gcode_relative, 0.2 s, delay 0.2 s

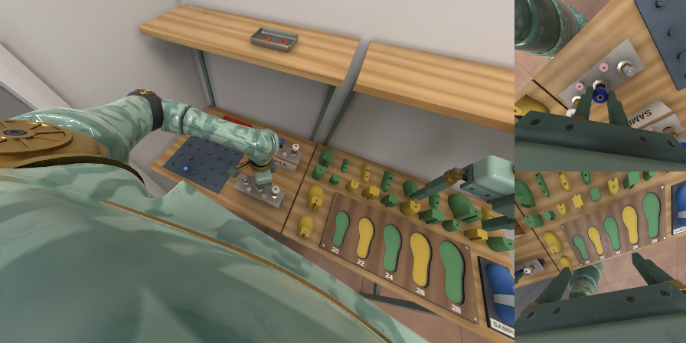R 405 -242 292, 0 0 -100, 0 -100 0, 110. L 336 179 82, 0 0 -100, 71 70 0, 27. Base. Head 32 59. Camera 94 36 631, 43 27 -86, 54 -84 0

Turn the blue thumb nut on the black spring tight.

T2 G91 G1 X0.0 Y0.0 Z0.0 A0.0 B0.0 C0.0 S16.5
